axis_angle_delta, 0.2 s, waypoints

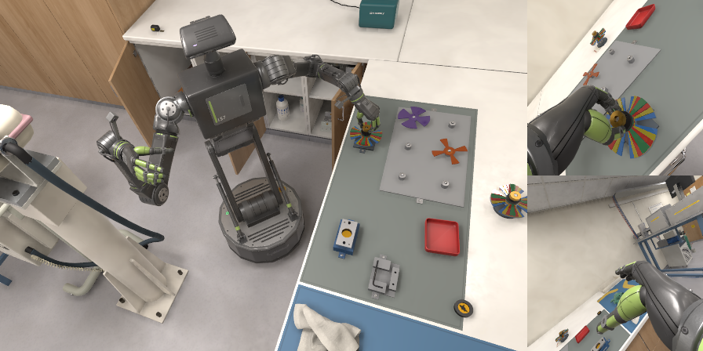R 415 -273 503, 40 89 -22, 89 -32 34, 96, tips 15 -12 123, 21 106 124, 4 106 125, -13 107 122, -28 104 102. L 275 513 86, -1 1 -100, -87 -50 0, 25, tips 15 -25 125, 24 -65 126, 6 -64 125, -10 -43 56, -22 -42 51. Base. Camera 1195 -153 1280, -60 12 -79, 38 91 -15

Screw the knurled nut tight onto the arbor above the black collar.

right position: 0.0 0.0 0.0; rotation: -0.10 0.98 -0.14 0.1
left position: 0.1 0.0 -0.1; rotation: 0.00 0.00 -1.00 12.5; gripper: 1.0; thumb: 0.2 -2.0 -0.5; index: -0.1 1.0 -0.3; middle: 0.0 0.8 -0.3; ring: 0.0 0.0 0.0; little: 0.1 0.1 0.1
base: 0.0 0.0 0.0
